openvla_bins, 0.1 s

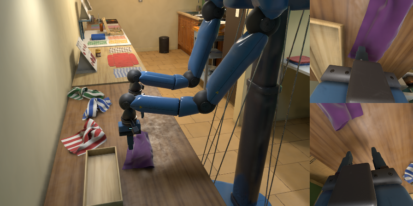R -101 66 1411, 1 90 43, -99 -5 14, 60. L -111 198 1183, 1 91 42, 98 -10 18, 0. Base. Camera 1540, -2 -91 -42

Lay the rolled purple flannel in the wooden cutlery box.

128 128 128 128 128 128 162 134 125 132 128 128 128 0 128 128 128
